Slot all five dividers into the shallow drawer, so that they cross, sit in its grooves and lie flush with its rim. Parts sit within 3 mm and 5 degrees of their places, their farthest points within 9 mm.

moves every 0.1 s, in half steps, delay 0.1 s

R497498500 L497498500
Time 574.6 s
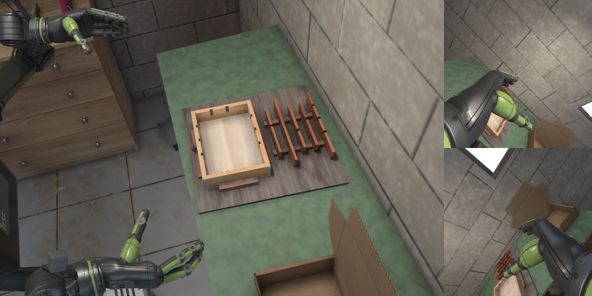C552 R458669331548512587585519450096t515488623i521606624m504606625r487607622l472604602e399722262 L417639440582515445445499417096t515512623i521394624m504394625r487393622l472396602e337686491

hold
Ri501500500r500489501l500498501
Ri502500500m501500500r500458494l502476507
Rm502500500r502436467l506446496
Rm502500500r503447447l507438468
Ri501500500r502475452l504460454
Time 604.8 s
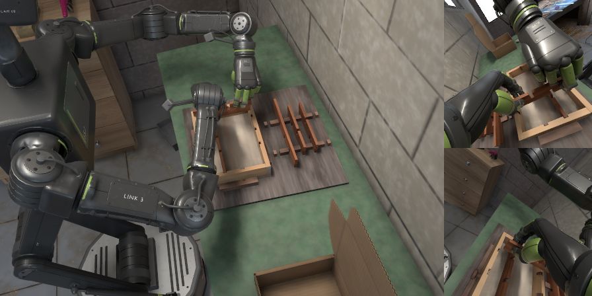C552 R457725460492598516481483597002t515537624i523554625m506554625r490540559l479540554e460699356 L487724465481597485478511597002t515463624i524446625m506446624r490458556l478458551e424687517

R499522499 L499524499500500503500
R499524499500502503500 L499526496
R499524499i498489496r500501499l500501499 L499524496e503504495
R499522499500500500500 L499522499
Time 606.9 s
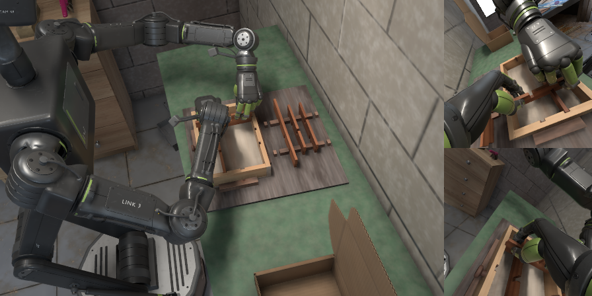C552 R458737460489597520481479596002t516537624i525554625m509554625r490543556l478542551e456705355 L487737465479597488477507597002t515463624i524446626m506446624r489457556l478458551e424691515

R496518498 L499514499
R496518498 L497514500
R495520497 L497514500
R496518498 L497514500
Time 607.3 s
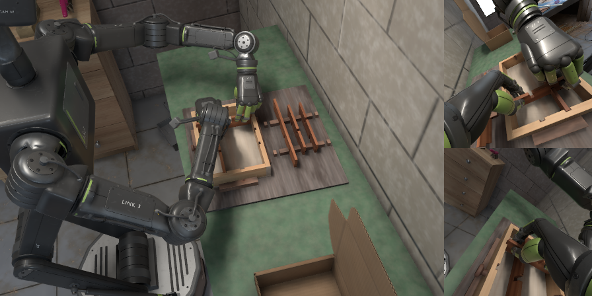C552 R458739460489597520481478596002t516537624i525554625m509554625r490543556l478542551e455706355 L487740465478597488477507597002t515463624i524446625m506446624r489457556l478458551e424692514

R496518498 L499514499
R496520496 L499514499
R497516497 L497514500
R497516497 L499514499
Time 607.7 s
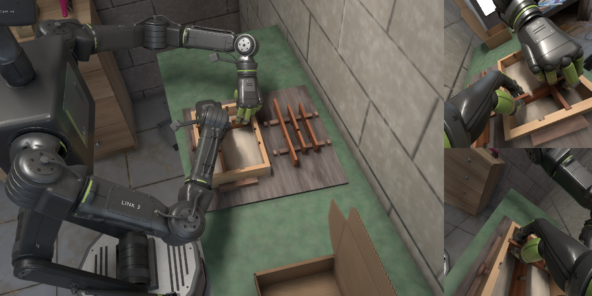C552 R458742460489597520481478596002t516537624i525554625m509554624r490543556l478542551e454707355 L487742465478597488477507597002t515463624i524446626m506446624r489457556l478458551e424693513

R497520497 L499518499
R497524497 L499520499
L499520499
hold
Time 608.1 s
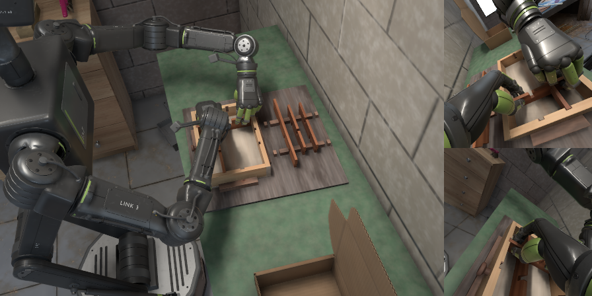C552 R458743460489597520481478596002t516537624i525553625m509553624r490543556l478542551e454708355 L487743465479597488477508597001t516463624i524446625m506446624r489457556l478458551e424694513

R497520497
hold
Rt502521491i497490496m496490495 Lt502479492i497510496m499509496
R497514497t501508498i499496499m498496499 L497514500t501492497i499504498m500504498
R497510497t500499500i500501500m501501500 L497508500t500501500i500499500m500499500
R497506497t500497500i500503500m503503500 L499504499t500503500i500497500m500497500
R497502497t500495500i500505500m502505500 L499498499t500505500i500495500m500495500
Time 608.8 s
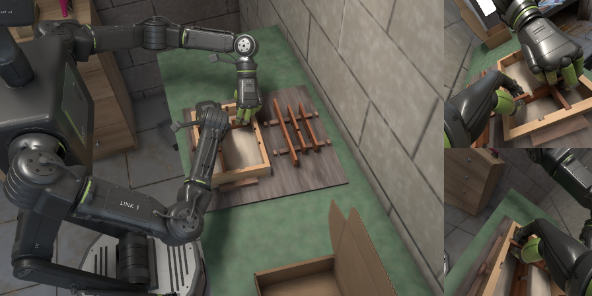C552 R458743460489597520481478596003t516536624i525554625m508554625r490543556l478542551e454708355 L487743465479597488478507597003t516464624i524446625m506445624r489457556l478458551e424694513

R497494497t500488500i501513500m500513500r500499502l500499501 L497490497t499511500i501486500m500488500r500500503l500500502
R495484497t499491500i499512500m499512500r500498506l501498505 L496482498i500488500m500489501r500502506l501502505
R496468498t499495500i499508500m498508500r500498504l500499504 L496466498t500505501i499492500m500493501r500501504l501503505
R499452496500502500500i498502500m497502500r500499507l501499506 L496452501r500502505l501502505
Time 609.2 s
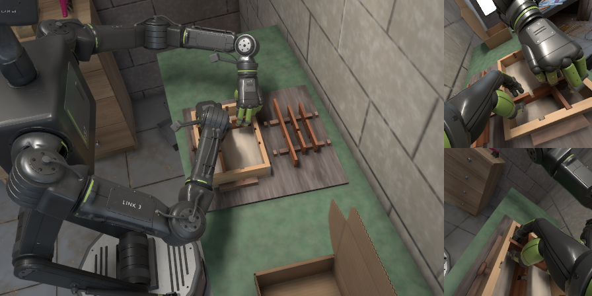C552 R457742460489597519481479596024t516527624i526565625m509566625r490542558l478540552e454708355 L487742465478597488478507597023t515473624i525434626m506435624r490457559l478458553e424693514

R511446479501516499500r500499505 L489448523500500497500r500501504l500500503e490474525
R524452457504534499500r500499505l501499504 L477452550499500496500t500499500r501502503l500500503
R533468444506546500500r500500502l500500502 L459462566498500491500i500501500r500500502
R540490440506554500500m500500501r500500501 L440470565498500489500r500500502
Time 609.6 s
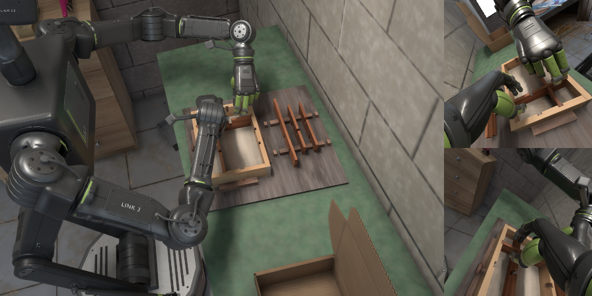C552 R460732456492597522493478597027t515526624i524568625m507568625r490540565l479539558e455704349 L485732471480597488478508597026t515474625i524432625m506433625r490460564l478460558e421689520

R555498448506558498500 L425466551496500487500
R567498461504556496500 L416458529496502487500l501500501
R581498476504556496500 L416456514496502487500
R593498487503556495500 L417456507495500488500e417466545
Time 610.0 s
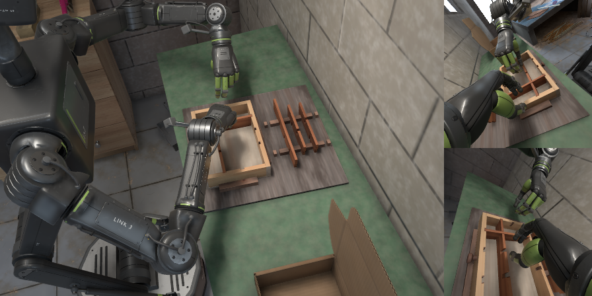C552 R473731445503596527532474591027t515526624i524568625m506568626r490540566l478539559e450708338 L470724481490598486479512597025t515473624i524433625m506433625r490460566l478461559e403686533

R598498496503554495500 L432464502496500493500
R600498502503554495500 L451474499498500494500
R600498502503554495500 L473486497
R600498502503554495500 L490494498
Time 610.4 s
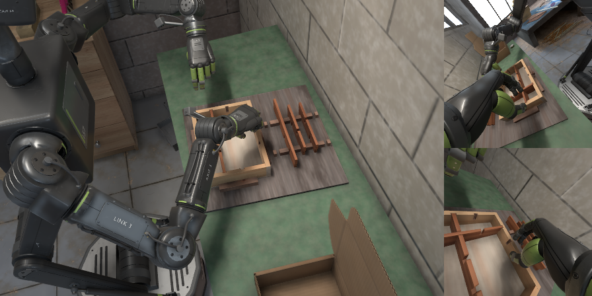C552 R494731444516595525565470570027t515526624i524568625m506568626r490540566l478539559e449712344 L456717482498599484480515597025t515473624i524433625m506433625r490460566l479461560e387680541

R599498503503552495500e509498570
R599498503502552493500e514488576
R591504502500548494500
R576512502502542496500
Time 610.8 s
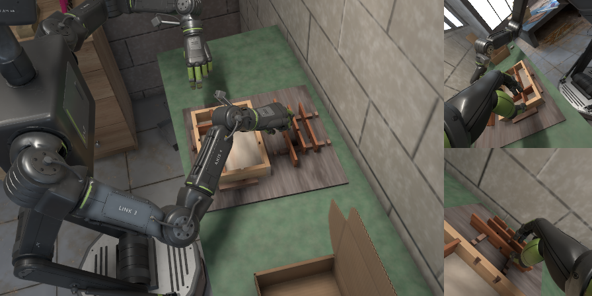C552 R517731445528594519586467538027t515526624i524568625m506568626r490540566l478539559e450712358 L455716482498599483480516597025t515473624i524433625m506433625r490460566l479461560e386679541

R549522501502528496500
R524528500500514497500
R510520499500506497500
R503508500
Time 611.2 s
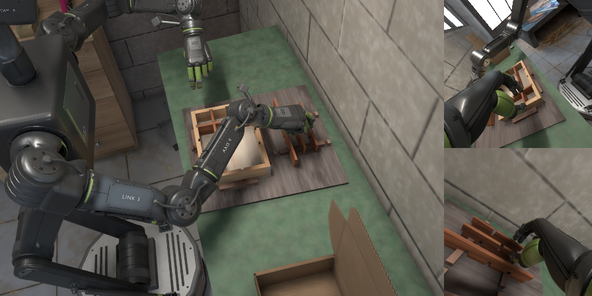C552 R530736445533594513592465518027t515526624i524568625m506568626r490540566l478539559e451711369 L455716482497599483480516597025t515473624i524433625m506433625r490460566l479461560e386679541

R499502499500502500500
hold
hold
R501510499498500507500t500503501i500495500m500494500
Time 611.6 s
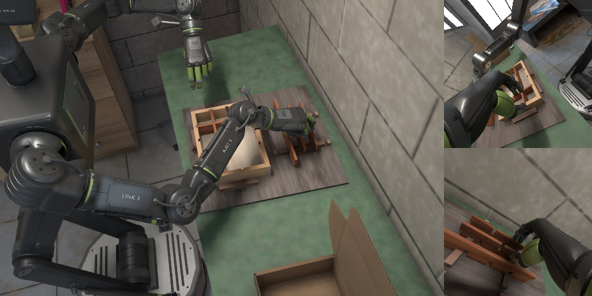C552 R530737445533593512592465516027t515526624i524568625m506568626r490540566l478539559e450711370 L455716482497599483480516597025t515473624i524433625m506433625r490460566l479461560e386679541

R504520496498500515500
R504522496499500520500t500504500i500495500m500494499
R503520497497500521500t500506500i500495500m500494500
R501514499496500517500t500506500i500495500m500494500
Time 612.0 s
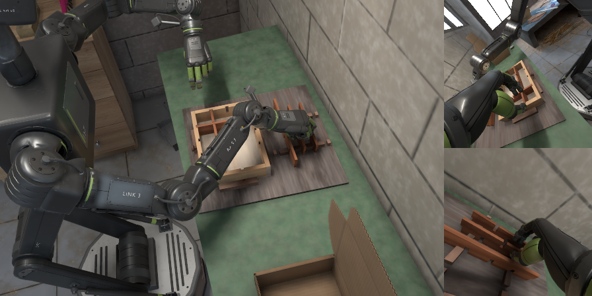C552 R531741445524596511595474517019t515529625i524563625m506562626r490540566l478539559e451709372 L455716482497599483480516597025t515473624i524433625m506433625r490460566l479461560e386679541

R499506499498500513500i500495500m500495500
Rt500505500i500494500m500494500
Rt500506500i500495500m500494500
Rt500506500i500494500m500499500
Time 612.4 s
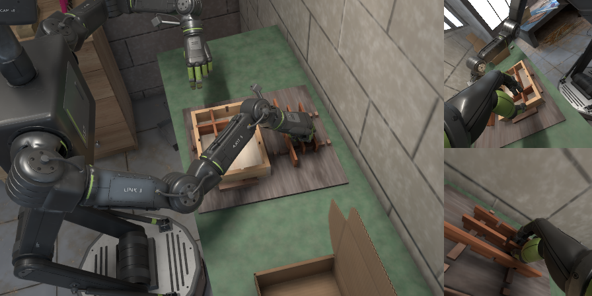C552 R531744445515598509597484518007t515535625i524557626m507556626r490540566l478539559e453706375 L455716482497599483480516597025t515473624i524433625m506433625r490460566l479461560e386679541

Rt500506498i499497499m499497498
Rt501515494i498494497m499492495r500500498l501500498
Rt502523490i497490495m499488494r500500497
Rt503525489i497489495m499487493l501501497
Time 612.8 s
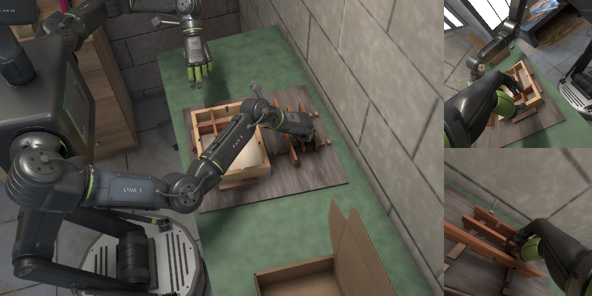C552 R531744445515598509597484518004t515536625i524555626m506555626r490540566l478539559e453706375 L455716482497599483480516597025t515473624i524433625m506433625r490460566l479461560e386679541

Ri498488495r500500497
R500494497i498488495r500500497l501500498
R500484497l500500498
R499472499r500500497l500500498
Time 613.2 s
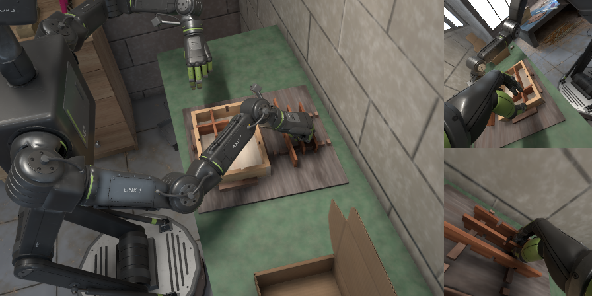C552 R531744445515598509597484518002t515537624i524554625m506554625r490540562l479540556e453706375 L455716482497599483480516597025t515473624i524433625m506433625r490460566l479461560e386679541

R497458497503500500500
R498446494506500500500r500501497l500501498
R499430496507500502500e518478490
R498416494510498502500
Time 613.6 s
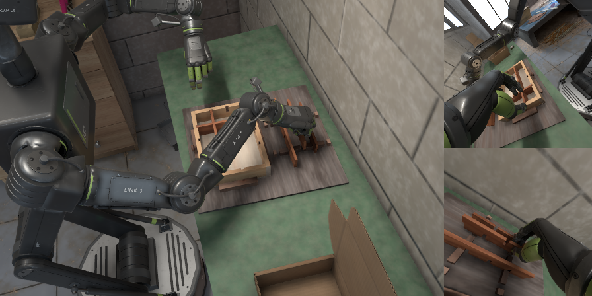C552 R531736445515598511597483517002t515537624i524554625m506554625r490540559l479540554e454705374 L455716482497599483480516597025t515473624i524433625m506433625r490460566l479461560e386679541

R486418494510488502500r500501498l500501498
R472434493508474503500
R455464495504458504500
R442490495501446501500r499501499 L499498496
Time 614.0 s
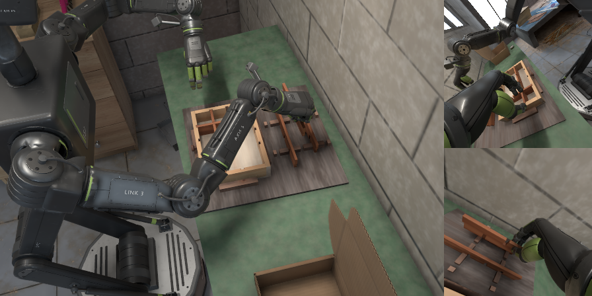C552 R528720444512598518595484526002t515537624i524554625m506554625r490542557l478542551e457702369 L455716482497599483480516597025t515473624i524433625m506433625r490460566l479461560e386679541

R439502498500442500500 L501498480
R442502501500440500500 L505498463
R446502505500440500500 L510498448
R449502508500440500500 L511496437
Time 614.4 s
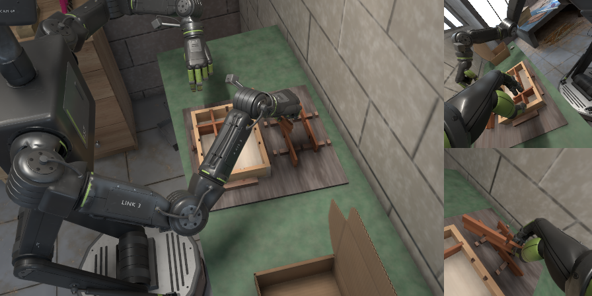C552 R515719444504598521576483562002t515537624i524554625m506554625r490542556l478542551e456704359 L456716479497599483480516597025t515473624i524433625m506433625r490460566l479461560e388680540

R448502511500442500500 L510496433
R448502511499442499500 L510496433500500497500
R447504513499442496500 L510496433
R447506515499440496500 L510498433
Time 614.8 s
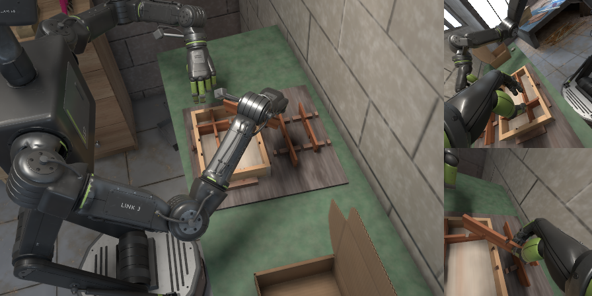C552 R504720446496598520542483589002t515537624i524554625m506554625r489542556l478542551e457703357 L459716465498599483480516597025t515473624i524433625m506433625r490460566l479461560e397684536

R447508515499442496500 L511498434e547508474
R448508514500444494500 L511496437
R454506512500452494500 L507496451
R467504508500466494500 L503498465
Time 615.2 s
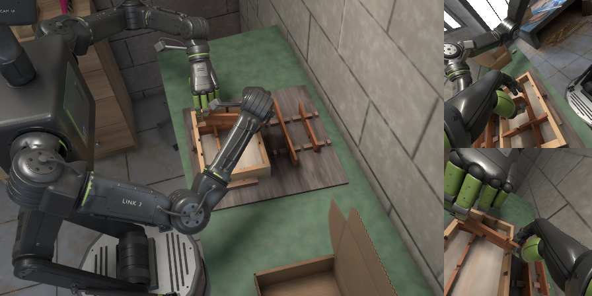C552 R493722450492598517499483599002t515537624i524554625m506554625r489542556l478542551e458702360 L461716451498599483481516597025t515473624i524433625m506433625r490460566l479461560e406687531

R480500505500480497500 L501498477
R490498501
R496498498 L499498496500502500500
hold
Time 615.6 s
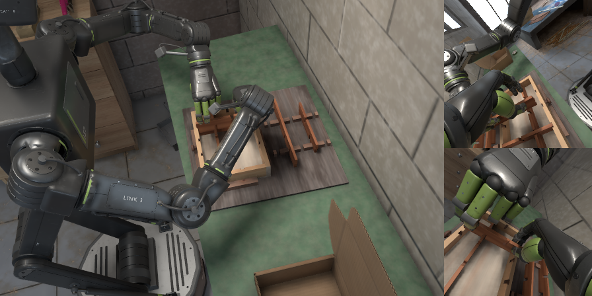C552 R488722451492598516482483597002t515537624i524554625m506554625r489542556l478542551e458701363 L462716446498599483481516597025t515473624i524433625m506433625r490460566l479461560e409688529

hold
hold
R497498497497500500500 L497510497t500495500i500505500m500504500
R495496497493500498500 L496524496
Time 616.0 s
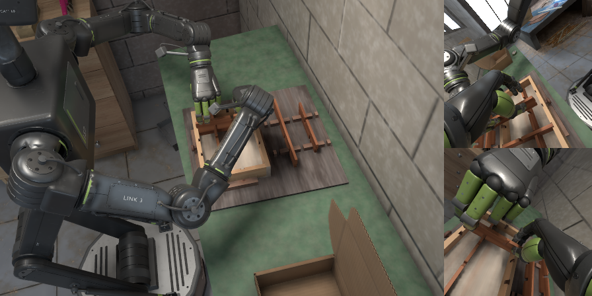C552 R488722451492598515482483597002t515537624i524554625m506554625r489542556l478542551e458701363 L462716446498599483481516597025t515473624i524433625m506433625r490460566l479461560e410688529

R495496497493500498500 L496528496t500495500i500505500m500504500
R496496498494500500500 L496522496t500495500i500506500m500505500
L497516497t500496500i500505500
L499508499t500496500i500506500m501505500
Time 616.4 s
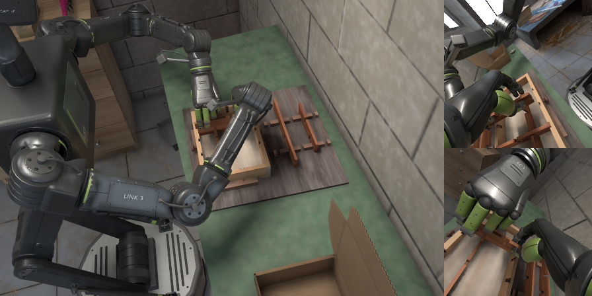C552 R487722451493599511482488598002t515537624i524554625m506554625r489542556l478542551e459700364 L462722446498599483481516597013t515467625i524440626m506439625r490460566l479461560e409690528

L499502499t500495500i500506500m501505500
Li500506500m500505500
Ri497487495r500501500 L497498497t499500500i500501500m500505500
Lm500505500
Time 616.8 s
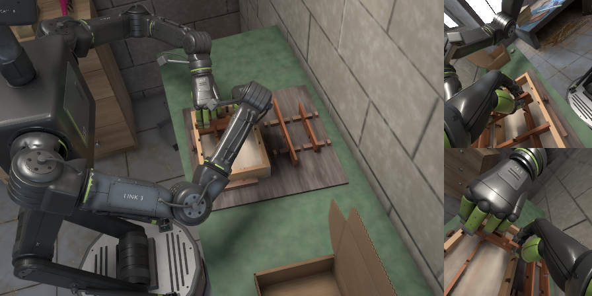C552 R487722451493599511482488598002t515537624i524554625m506554625r489542556l478542551e459700364 L462723446498599483481516597005t515465625i524445626m506444626r490460566l479461560e408691528

Lt500491497i499505498m500502498
Lt502481494i498510497m499505497r500500497l500500498
Lt503473490i497514495m499509495
Lt503474489m499510494r500500497l501500497
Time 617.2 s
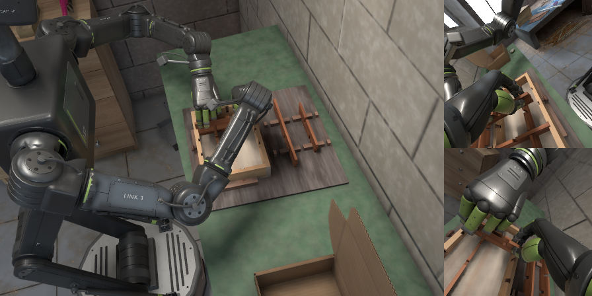C552 R487722451493599511482488598002t515537624i525554626m506554625r490543556l478542551e459700364 L462723446498599483481516597003t515463625i524446626m506445625r490460565l479461559e408691528

Li496515494m499511494r500500497l501500497
Lr500500497
R499500496 L499500499r500500497l500500498
R500512497 L500510497r500500497l500500498
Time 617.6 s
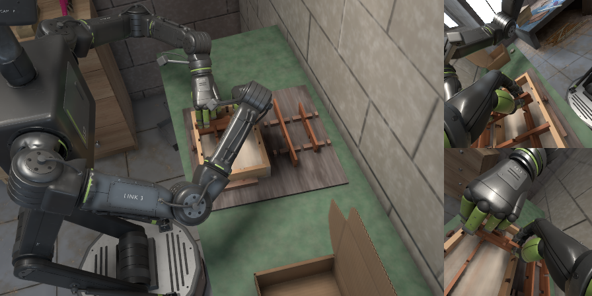C552 R487722451493599511482488598002t515537624i525554626m506554625r490543556l478542551e459700364 L462723446498599483481516597002t515463624i524446626m506445625r490460561l479460556e408691528

R499524499500498503500 L500520497
R499530499 L499526496500500503500r500499497l500499498
R499528499 L499528499
R499528499t503524490i496487494m499488494 L499526499
